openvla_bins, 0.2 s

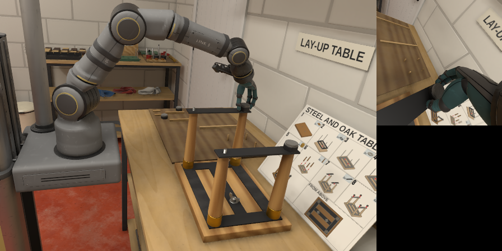R 191 -65 976, -10 92 37, 74 -18 65, 41, tips 13 13 105, 20 66 105, 6 66 105. Base. Camera 571, 9 -91 -40

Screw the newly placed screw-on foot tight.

128 128 128 135 56 95 100 128 132 128 128 125 128 128 124 128 128 128 128
